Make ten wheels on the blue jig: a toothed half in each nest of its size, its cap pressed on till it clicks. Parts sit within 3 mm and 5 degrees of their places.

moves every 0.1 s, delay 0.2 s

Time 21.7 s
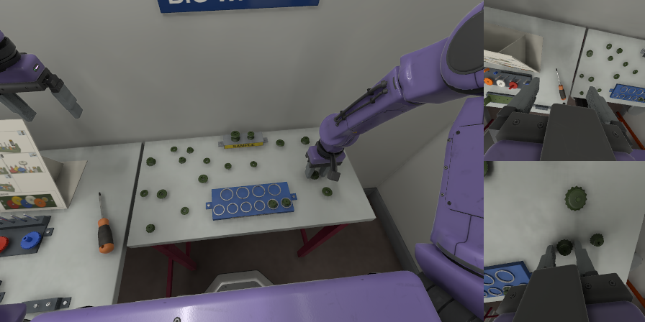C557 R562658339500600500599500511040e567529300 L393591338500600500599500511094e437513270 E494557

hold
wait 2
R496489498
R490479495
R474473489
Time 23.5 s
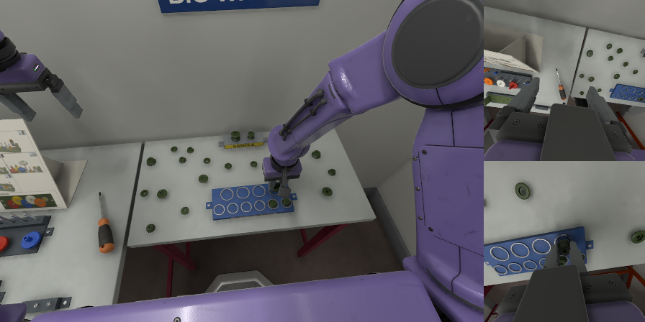C557 R527651323500600500599500512023e543521289 L393591338500600500599500511094e437513270 E494557

hold
R500506500
R500512500
R500514500
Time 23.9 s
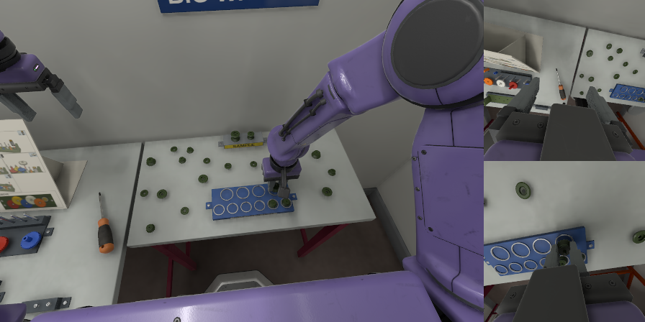C557 R527651323500600500599500511023e543521289 L393591338500600500599500511094e437513270 E494557

R500510500500500500510
hold
hold
hold
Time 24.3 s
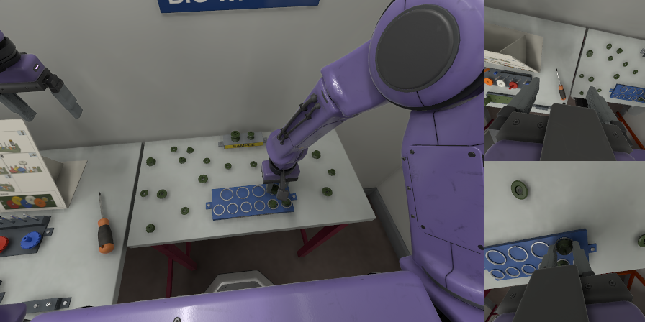C557 R527655323500600500599500511033e542524291 L393591338500600500599500511094e437513269 E494557

R501488500
R503476501
R517470506
R534473511
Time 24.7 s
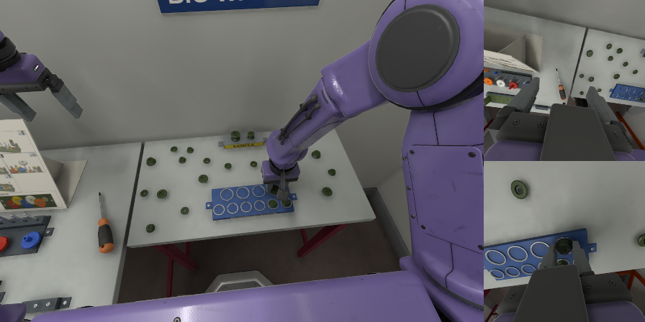C557 R527652323500600500599500511033e543522290 L393591338500600500599500511094e437513269 E494557

R550483516
R558491520
R561498521
R562500522
